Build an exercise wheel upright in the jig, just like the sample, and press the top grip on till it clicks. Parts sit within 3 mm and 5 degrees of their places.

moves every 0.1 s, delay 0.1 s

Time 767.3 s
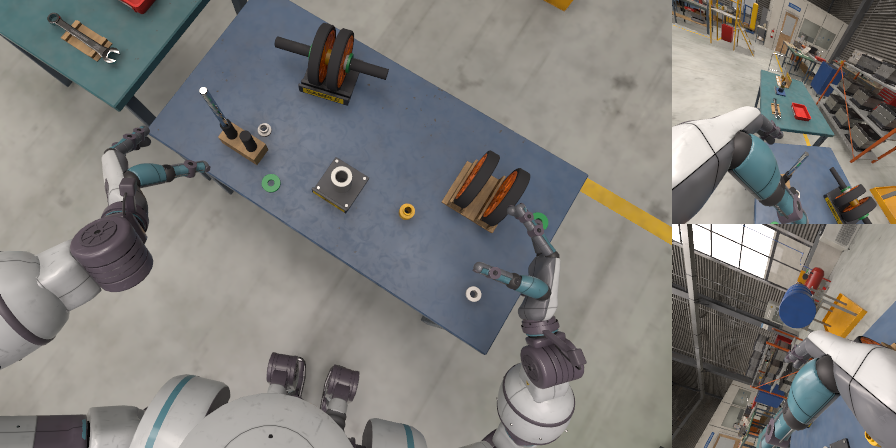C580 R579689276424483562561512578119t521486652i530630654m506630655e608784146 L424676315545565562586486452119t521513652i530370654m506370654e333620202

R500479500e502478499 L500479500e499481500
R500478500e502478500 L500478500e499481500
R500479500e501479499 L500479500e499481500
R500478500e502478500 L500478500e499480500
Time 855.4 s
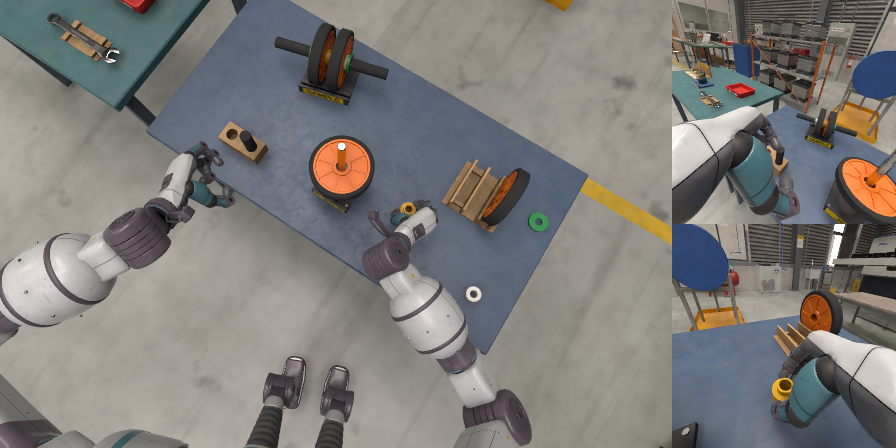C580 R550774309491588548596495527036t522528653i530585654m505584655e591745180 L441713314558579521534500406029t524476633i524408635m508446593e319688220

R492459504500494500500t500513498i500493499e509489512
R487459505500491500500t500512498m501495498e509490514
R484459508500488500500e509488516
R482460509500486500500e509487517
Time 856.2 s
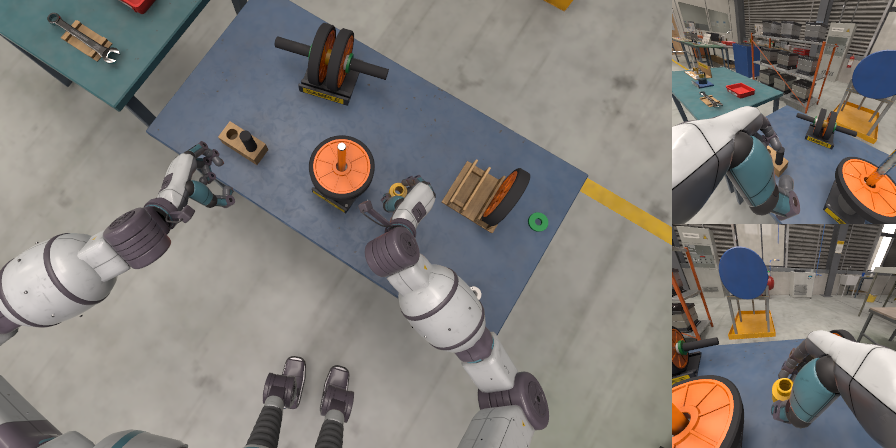C580 R538741314478587543584495553036t521528653i530585655m506584655e597736192 L441713314558579521534500406029t524476633i524408635m508446593e319688220

R481460509500485500500e505485521
R481459510500486501500e504484522
R481459510500486501500e503482523
R481460509500485501500e502482523
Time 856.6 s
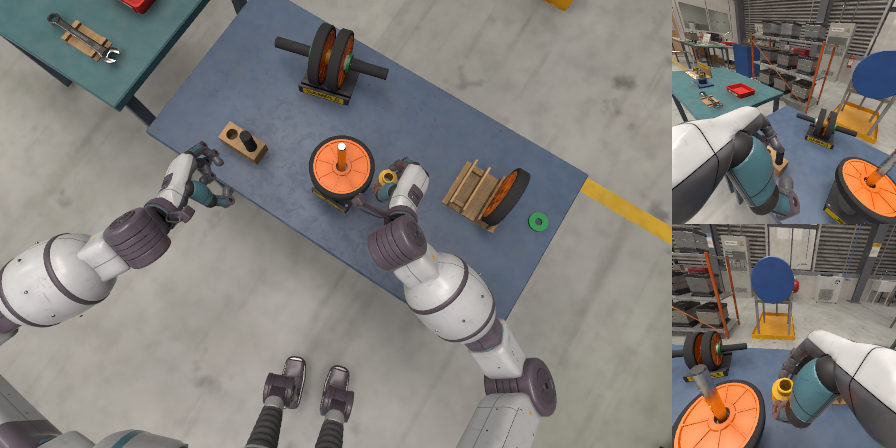C580 R530725318470587538572494569036t521528653i530584654m506584655e599730201 L441713314558579521534500406029t524476633i524408635m508446593e319688220

R481460509500485500500e501482524
R481461509500486500500e500482525
R482462510500487501500t501514497i499492499e499482525
R483465509500487501500t502516497
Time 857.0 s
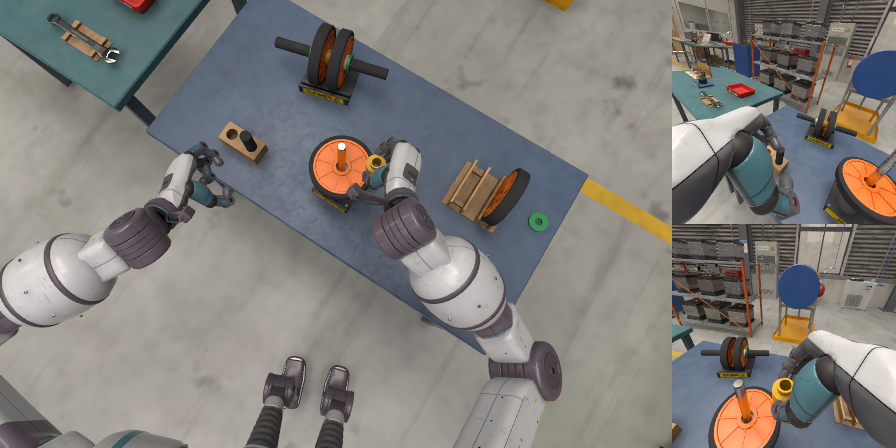C580 R521707322463588530555495583036t521528653i530585654m506584655e599720214 L441713314558579521534500406029t524476633i524408635m508446593e319688220

R487472507500490500500t502517497i500491498
R491481504500493500500i500490497
R495492502t501514497i500491498
R499497501t501512498i500494499m500494498
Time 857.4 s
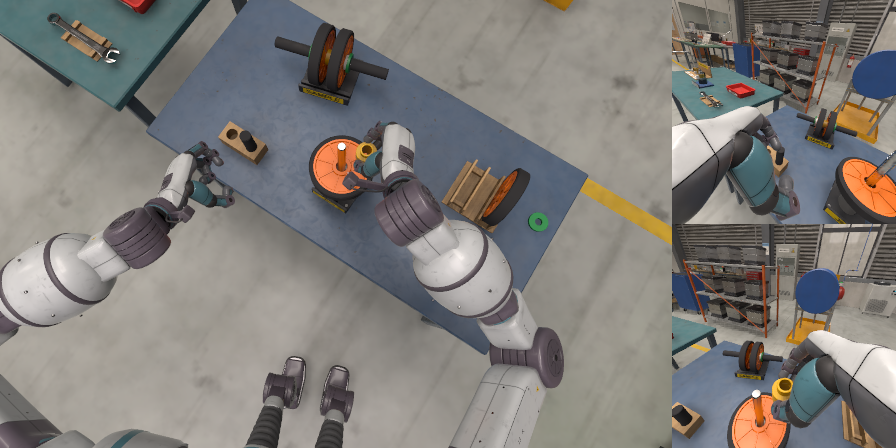C580 R516699324460588526546495589036t522528653i530584654m506584655e598716220 L441713314558579521534500406029t524476633i524408635m508446593e319688220

hold
hold
R493501504
R486501509
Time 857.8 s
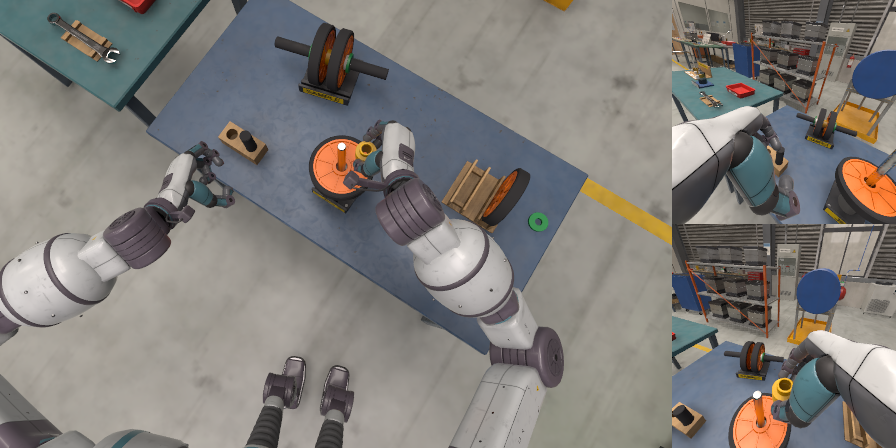C580 R516699324459588526546495589036t522528653i530585655m505584655e598716220 L441713314558579521534500406029t524476633i524408635m508446593e319688220

R478503515499500499500
R475504518
R476506516499500499500t501513497i499493498e481498518
R481509512t501512497m501495498e486499512
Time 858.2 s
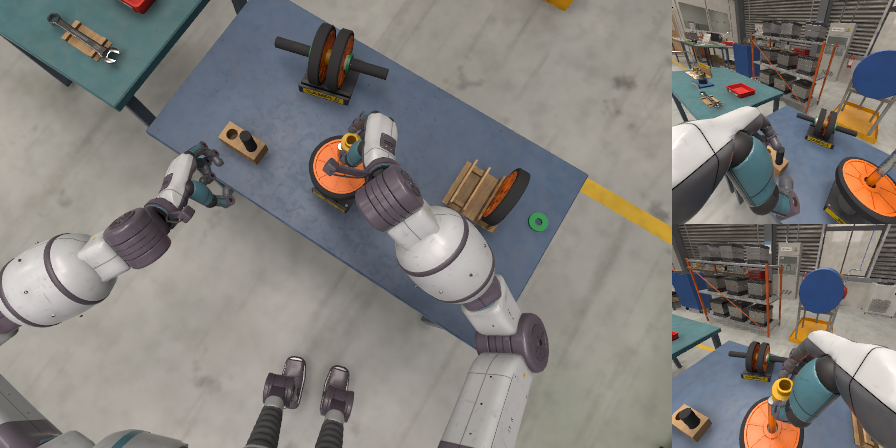C580 R507700330460588525545495589036t522528653i530585655m505584655e591716226 L441713314558579521534500406029t524476633i524408635m508446593e319688220

R491510506t501514497i500492498m501494498
R497511501500500500500t501512498i500493499
R501509500
R501507500
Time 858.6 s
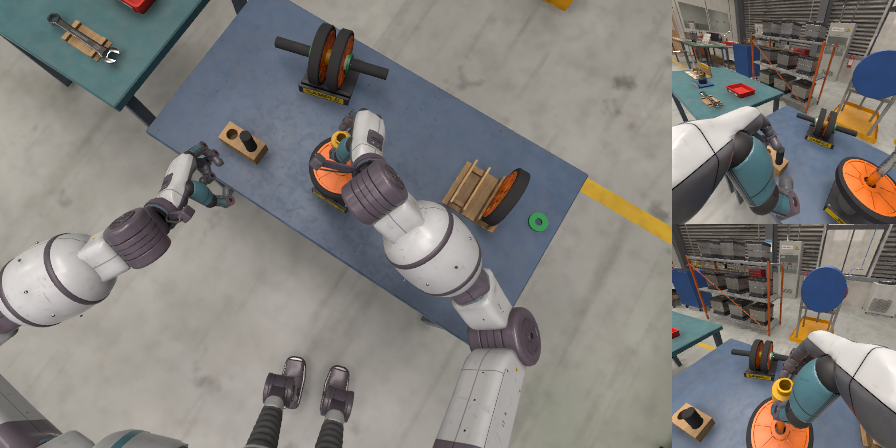C580 R504704332461589524545496589036t522528653i530585655m506584655e588717229 L441713314558579521534500406029t524476633i524408635m508446593e319688220

R500505500
hold
R500500500
hold
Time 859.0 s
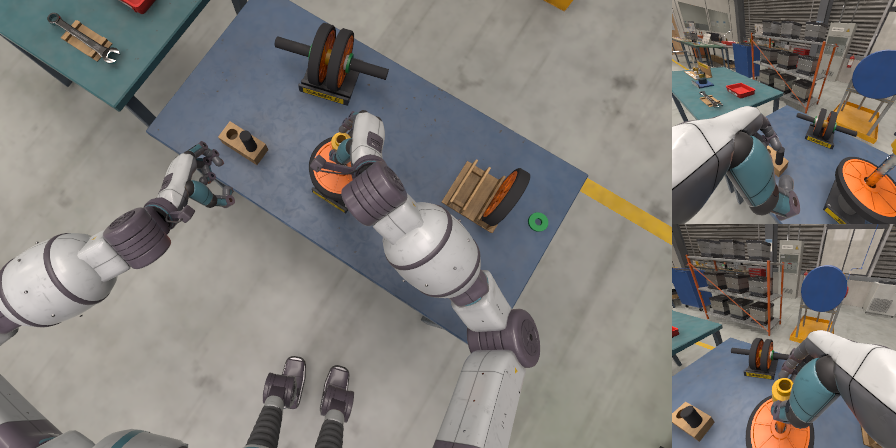C580 R504706332461589524545496589036t522528653i530585655m506584655e588718228 L441713314558579521534500406029t524476633i524408635m508446593e319688220

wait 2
R500507500
R500516500
R500529500
R500537500e501514484
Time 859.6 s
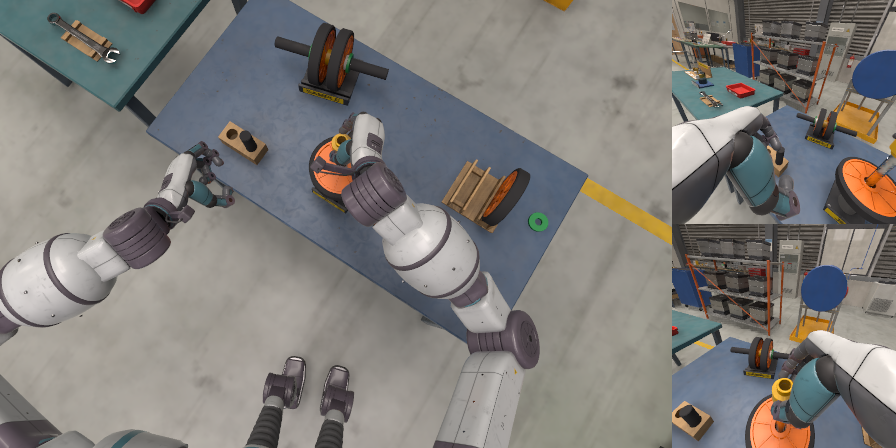C580 R504709332461589524545496589036t522528653i530585655m506584655e588719226 L441713314558579521534500406029t524476633i524408635m508446593e319688220

R500545500t501513497i500493498m500495498e502516482
R500546500i500494498e501517481
R500544500e499516482
R500536500500500500500t501512498
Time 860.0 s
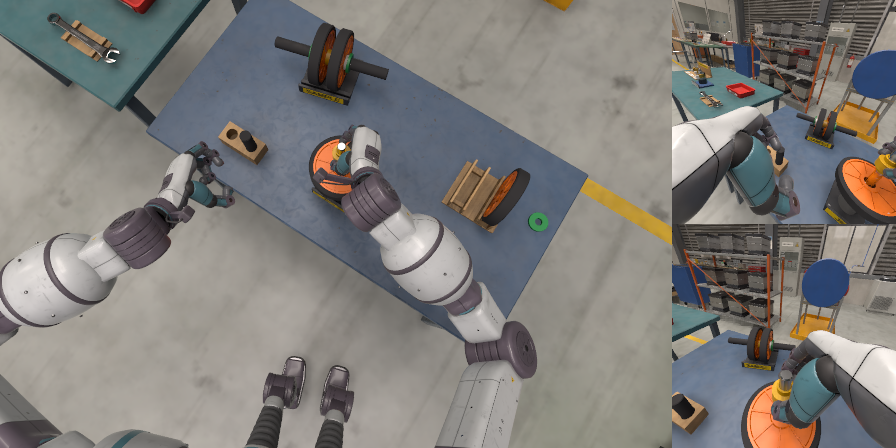C580 R504726332461589524545496589036t522528653i530585655m506584655e588726220 L441713314558579521534500406029t524476633i524408635m508446593e319688220

R500525500
R500517499
R500512500
R500510500
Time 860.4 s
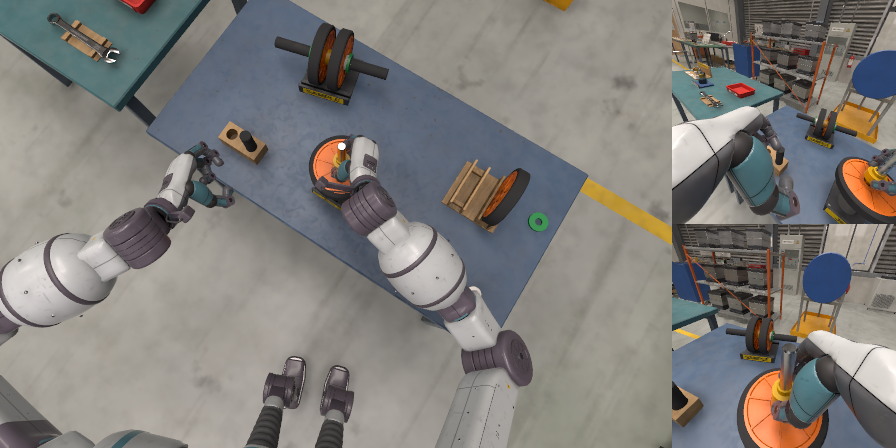C580 R504737332461589524545496589036t522528653i530585654m506584655e587730215 L441713314558579521534500406029t524476633i524408635m508446593e319688220

hold
hold
R500500500
hold
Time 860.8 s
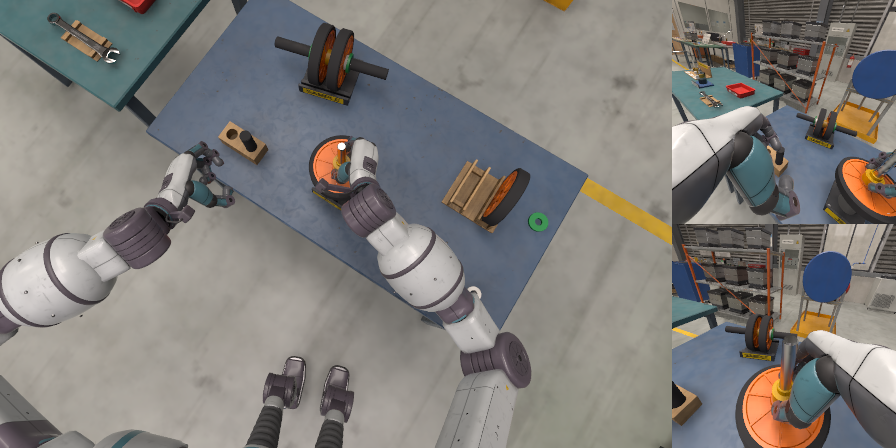C580 R504740332461589524545496589036t522528653i530585654m506584655e587731214 L441713314558579521534500406029t524476633i524408635m508446593e319688220

Rt501509498i500495499m500496499
Rt500503500i500498500m500499500
Rt500499500i500501500m500501500
hold
Ri500501500m500501500
Rt500499500i500501500m500501500
Rt500497500i500503500m500503500
Rt500493500i500507500m500509500
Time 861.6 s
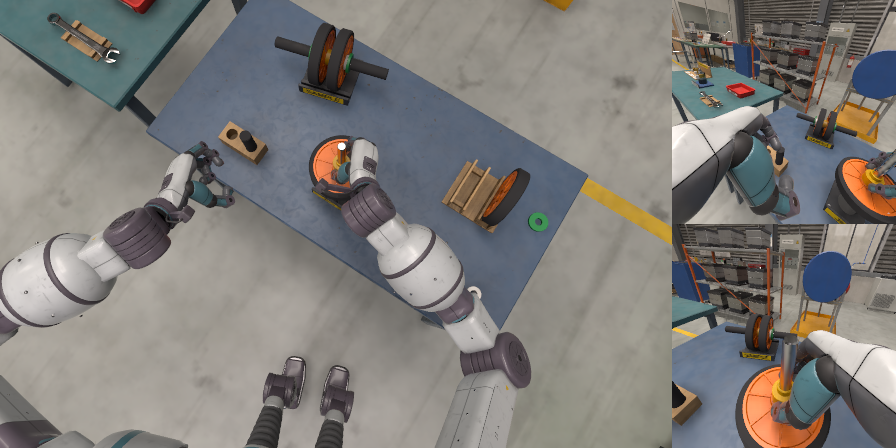C580 R504740332461589524545496589040t521526653i530586655m506586655e587731214 L441713314558579521534500406029t524476633i524408635m508446593e319688220

Rt500495500m500508500
Rt500498500i500505500
Rt500501500
hold
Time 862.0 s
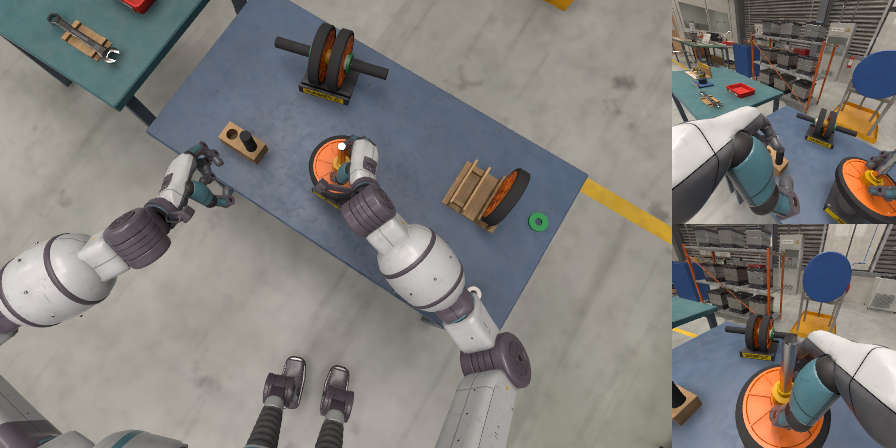C580 R504740332461589524545496589053t521521653i530594655m505595655e587731214 L441713314558579521534500406029t524476633i524408635m508446593e319688220

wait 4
R501499499
R507497496
R514495491m500499500
R524489485t500501500i500499500e522493487
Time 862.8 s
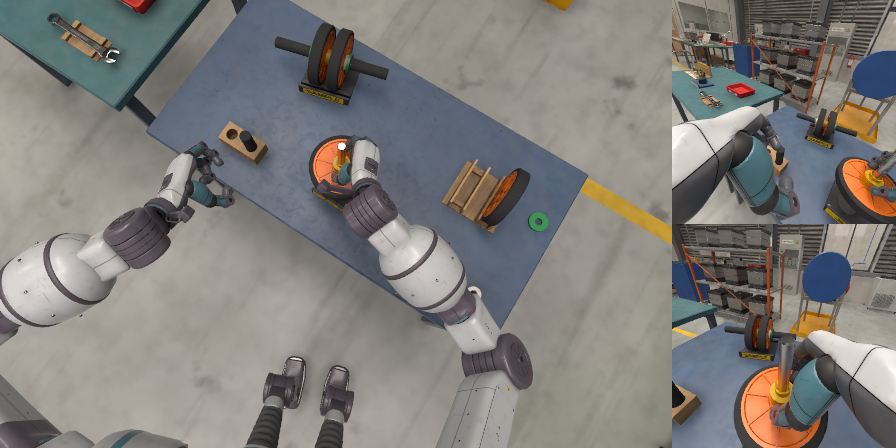C580 R505739331461589524545496589052t521522653i530594655m505595655e588731213 L441713314558579521534500406029t524476633i524408635m508446593e319688220

R531483481500501500500e528489483
R537476478500503500500e531487480
R539473477501505501500e529488477
R539482479504510502500e523496472
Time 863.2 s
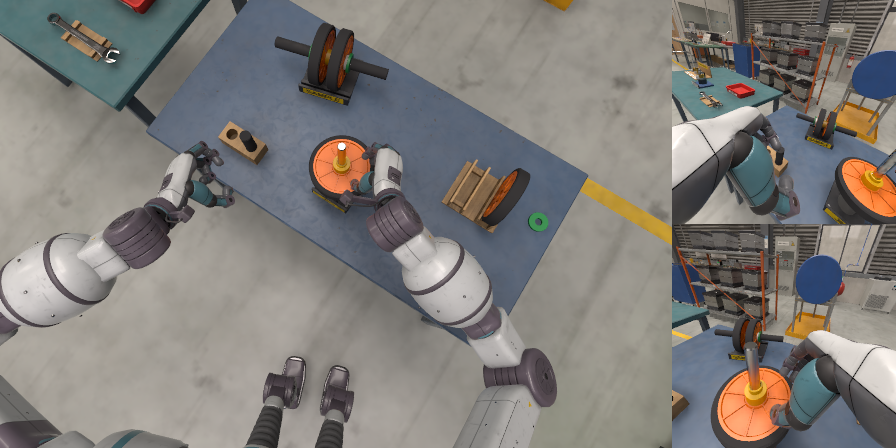C580 R518731323461589526548495588051t521522653i530593655m506594655e598727206 L441713314558579521534500406029t524476633i524408635m508446593e319688220

R537495482506515502500
R533507483506518502500
R531509485506519502500
R529510486507519502500
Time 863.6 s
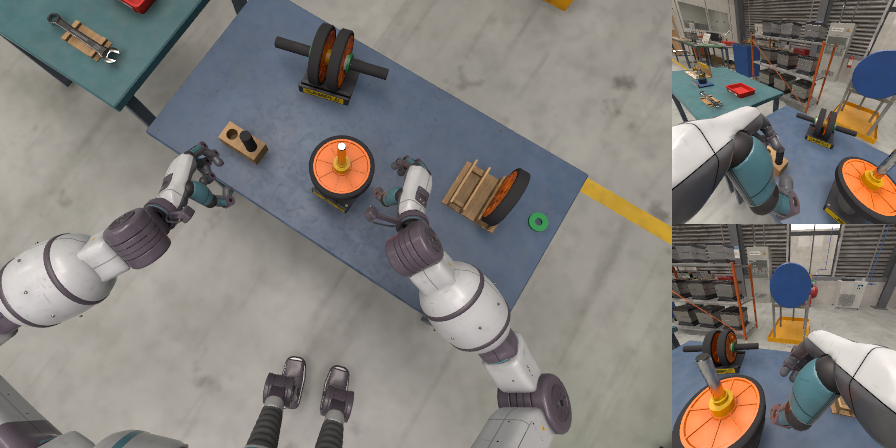C580 R533729316465585540565491575051t521522653i530593655m506594655e605728194 L441713314558579521534500406029t524476633i524408635m508446593e319688220

R528511487507519502500e498513474
R529511487507519502500e497512475
R530511487507519502500e495512477
R529512487507519501500e493514478
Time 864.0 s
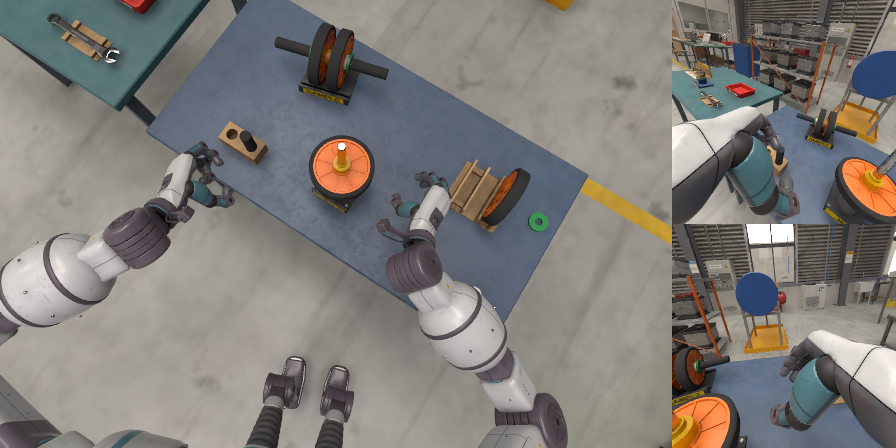C580 R546733312475579556583487555051t521522653i530593655m506594655e605734183 L441713314558579521534500406029t524476633i524408635m508446593e319688220

R528512487507519501500e491514480
R528511488507519502500e489514481
R529511487507519502500e488513482
R529512487507519502500e487513484
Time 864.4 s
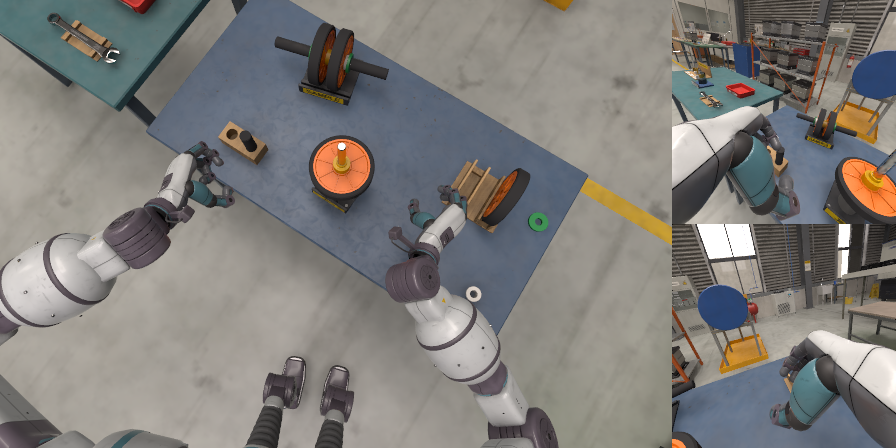C580 R558737307488572568594486531051t521522653i530593655m506594655e602739173 L441713314558579521534500406029t524476633i524408635m508446593e319688220

R528512488507520502500e487513487
R527512488507520502500e485513490
R528512488507520502500e485512491
R529512488507519502500
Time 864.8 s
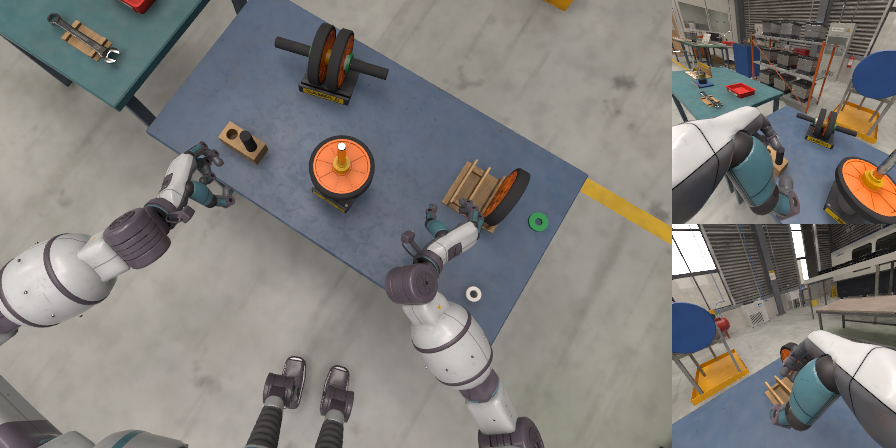C580 R570741302505565576599488504051t521522653i530593655m506594655e598744167 L441713314558579521534500406029t524476633i524408635m508446593e319688220

R528511489507519501500
R528511489506520501500
R528511489507520502500e484511499
R528512489507519502500e486509499
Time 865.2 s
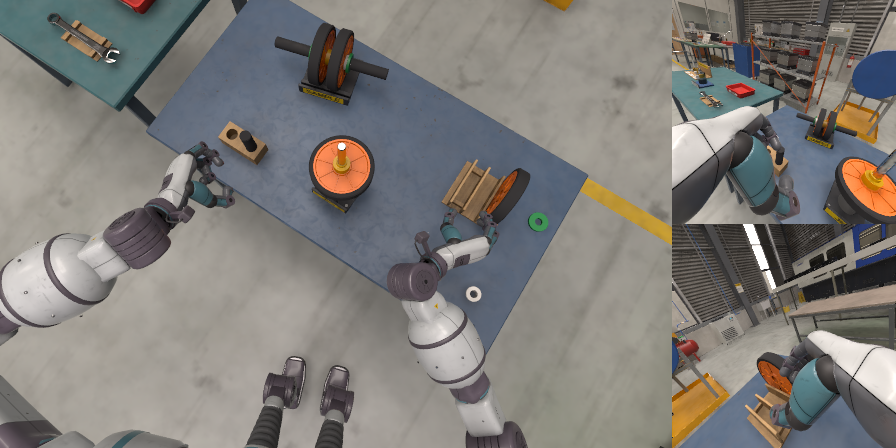C580 R583745297524558578597491477051t521522653i530593655m506594655e592748164 L441713314558579521534500406029t524476633i524408635m508446593e319688220

R528512489507519502500e476514498
R525511490506518502500e465520498
R522509491505516502500e461521499
R516507493504512501500e467516500
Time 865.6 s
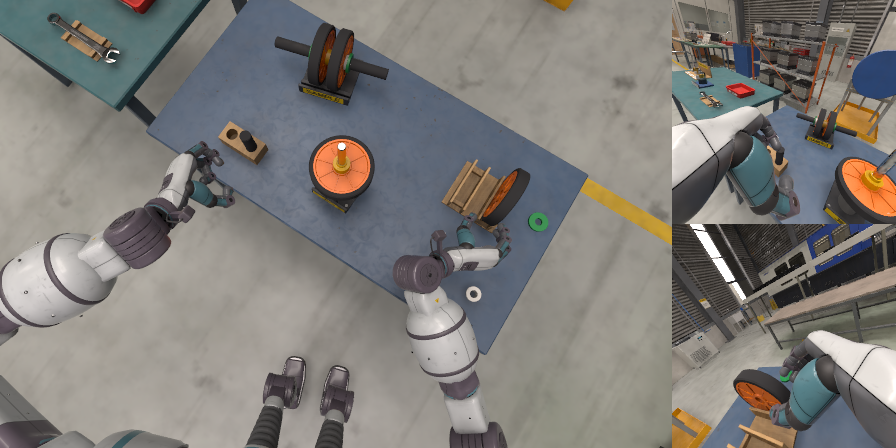C580 R594749293540552575589498454051t521522653i530593655m506594655e583754162 L441713314558579521534500406029t524476633i524408635m508446593e319688220

R511504496503508500500e476511501
R505503498e486506502
R502502499500502500500e494503502
hold
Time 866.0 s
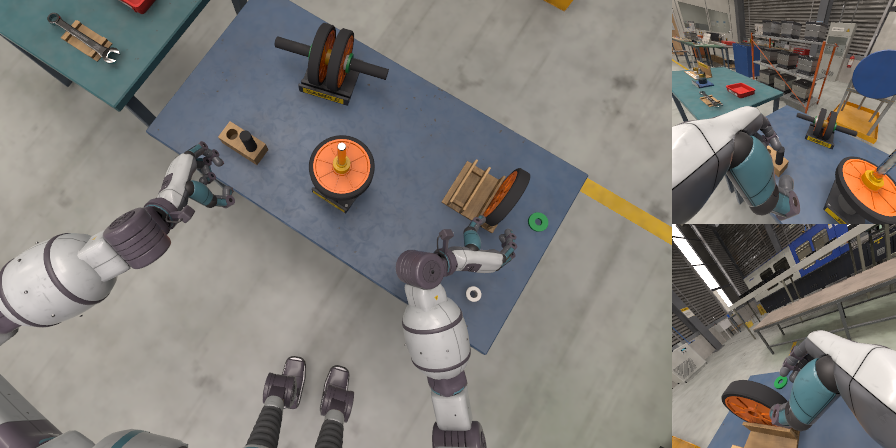C580 R599750291547551573584500446051t521522653i530593655m506594655e573758162 L441713314558579521534500406029t524476633i524408635m508446593e319688220

hold
R502504504
R505506509
R509509514
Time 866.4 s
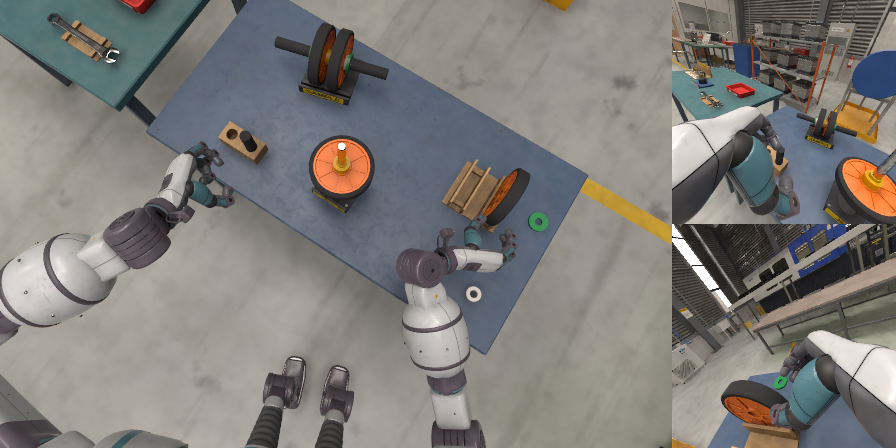C580 R599751292547551572584500445051t521522653i530593655m506594655e573759162 L441713314558579521534500406029t524476633i524408635m508446593e319688220

R511510517
R512511518500500499500e502497512
R511511516e503497511
R509509513e502497509
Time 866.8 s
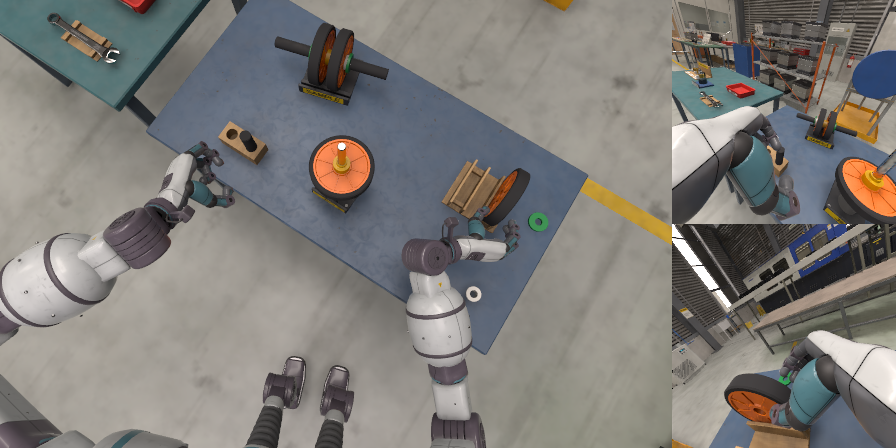C580 R604755299548550572583499445051t521522653i530593655m506594655e572758167 L441713314558579521534500406029t524476633i524408635m508446593e319688220

R506507509e501499507
R503503505
hold
hold
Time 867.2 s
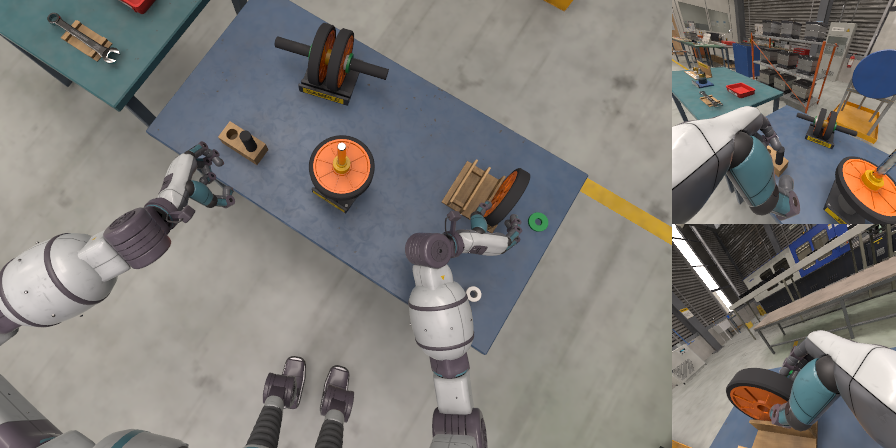C580 R606758303548550572583499445051t521522653i530593655m506594655e573758170 L441713314558579521534500406029t524476633i524408635m508446593e319688220

Rt500501500i500498500m500498500
Rt500505500i500495500m500494500
hold
Ri500495500m500494500
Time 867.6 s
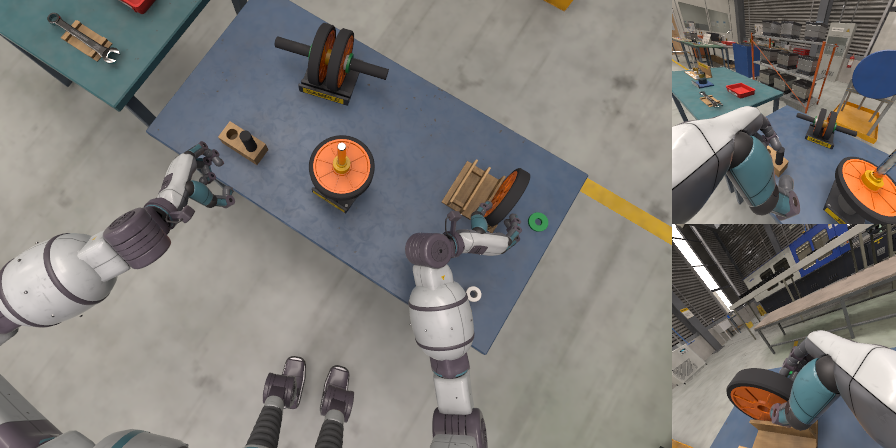C580 R606758303548550572584499445045t522525653i530590655m506590655e573757170 L441713314558579521534500406029t524476633i524408635m508446593e319688220

Rt500504500i500495500m500494500
Ri500495500m500494500
Rt500504500i500495500m500494500
Rt500504500i500495500m500494500
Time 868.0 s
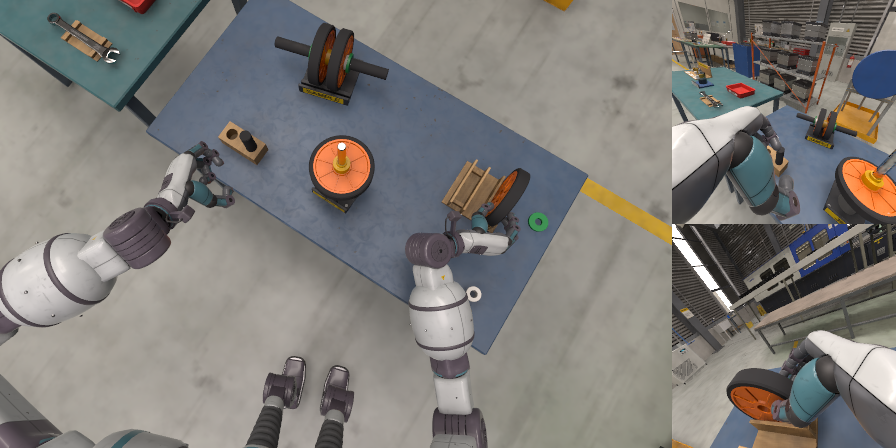C580 R606758303548550572584499445034t522529653i530584655m506583655e573757170 L441713314558579521534500406029t524476633i524408635m508446593e319688220

Rt500504500i500495500m500494500
Rt500499500i500495500m500499499
Ri500498500
Rt501513497i500494498m500495498
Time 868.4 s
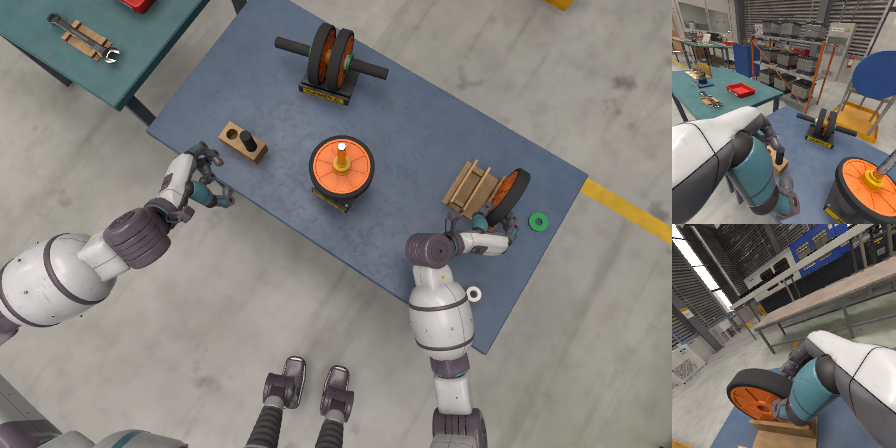C580 R606758302548550572584499445030t522529654i530579655m505579655e573757170 L441713314558579521534500406029t524476633i524408635m508446593e319688220

Rt502526494i500488496m501491497
Rt503533490i499482494m501488496
Ri499482494
Rm500487495
Ri500481493
hold
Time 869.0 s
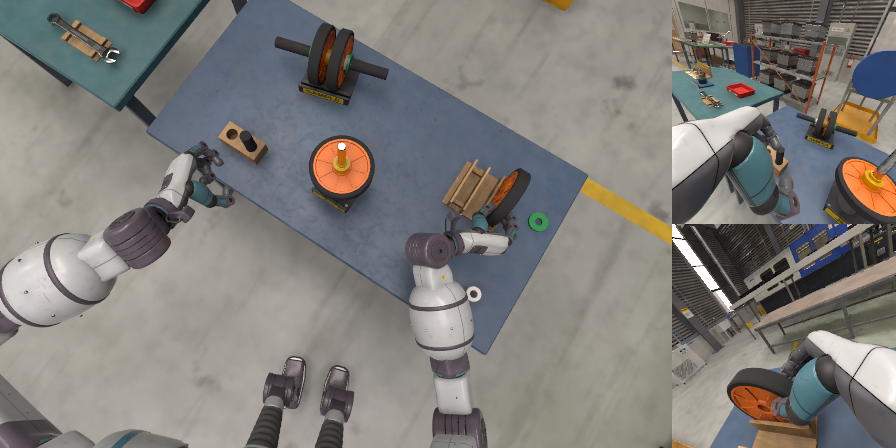C580 R606758303548550572584499445026t522532653i530579654m506579654e573757170 L441713314558579521534500406029t524476633i524408635m508446593e319688220

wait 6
R500492500
R500483500
R500473500e504496507
R499467501501500501500e505495510
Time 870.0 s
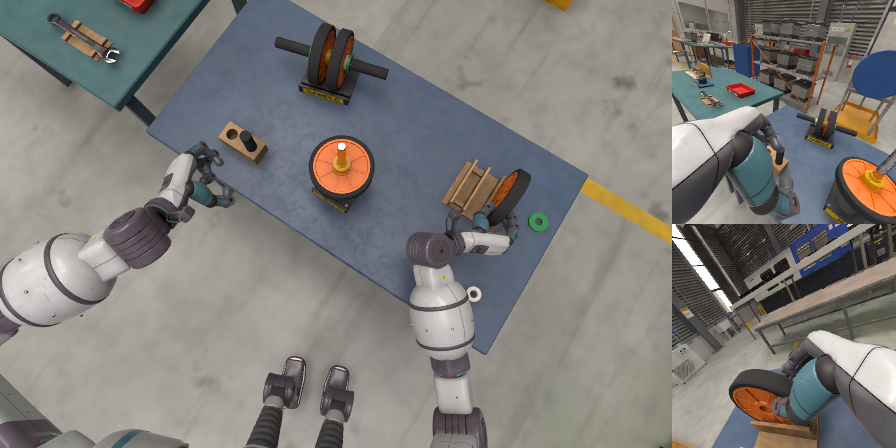C580 R606755303548550572584499445026t522532653i530578654m505578654e573757170 L441713314558579521534500406029t524476633i524408635m508446593e319688220

R496462504501499502500e504495515
R491462509502498505500e499496520
R484465518503496510500e492497527
R478470526504495514500e486497533
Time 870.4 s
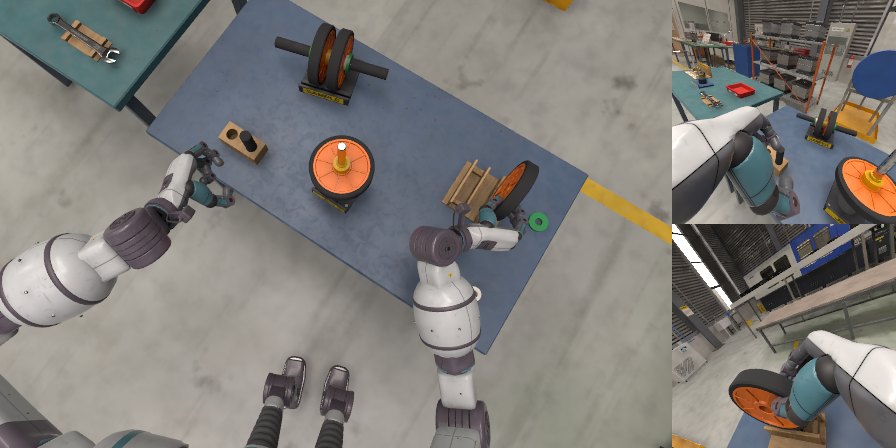C580 R604741304545552573584503446026t522532653i530578654m505578654e575756176 L441713314558579521534500406029t524476633i524408635m508446593e319688220

R473475530504493516500e482497536
R472477531504493517500e480496536
R473478530504493517500e479495536
R474478530504493517500e479493536
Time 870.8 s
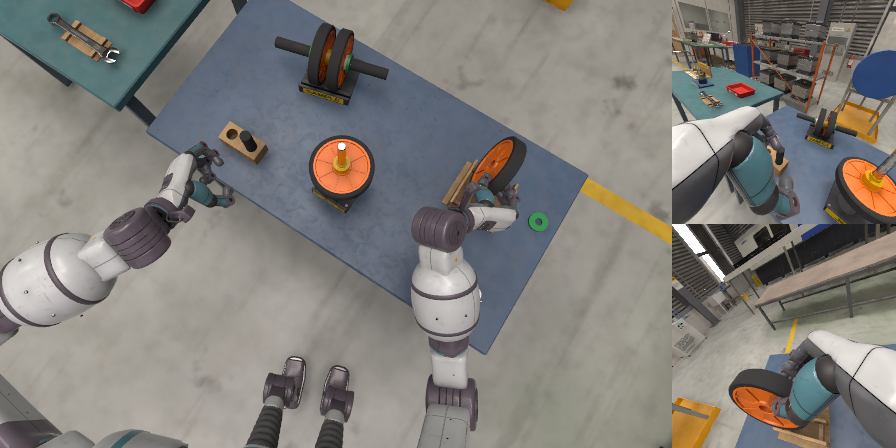C580 R593730316527556579585524454026t522532653i530578654m505578654e568754190 L441713314558579521534500406029t524476633i524408635m508446593e319688220

R474479528504492517500e485491533
R473479526505492517500e497487529
R472480522505493517500e503487524
R472481518504493518500e506487520
